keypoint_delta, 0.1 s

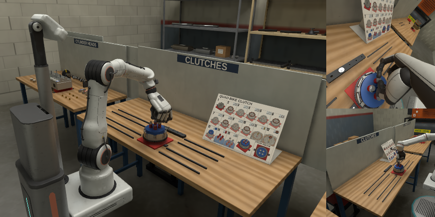R -12 634 1400, -16 98 10, 85 19 -50, 0, tips 21 52 155, 37 75 155, 9 61 91, -14 59 81, -31 59 73. Base. Camera 755, 1 36 93, 100 -2 0

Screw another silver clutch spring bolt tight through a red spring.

R493500496523500521508500507t509519489i493487492m500501499r499502498l500500500 B500500500
